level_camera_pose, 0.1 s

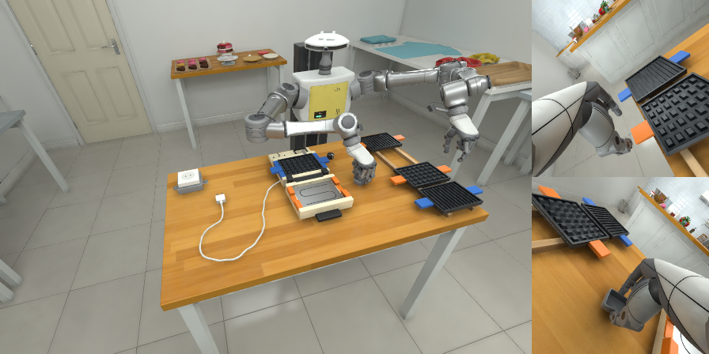R 345 652 813, 0 100 0, 55 0 -84, 18, tips 14 25 134, 16 72 135, 7 48 68, -12 46 60. L 690 578 846, 0 100 0, -29 0 96, 30, tips 13 -19 134, 16 -83 135, 6 -47 80, -11 -43 71. Base. Camera 1475, -3 61 79, 100 6 0
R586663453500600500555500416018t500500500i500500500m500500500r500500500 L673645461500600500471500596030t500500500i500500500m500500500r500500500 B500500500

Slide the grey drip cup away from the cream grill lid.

R586664453500600500554500416003t502522494i504481494 Lt500501500m500499500
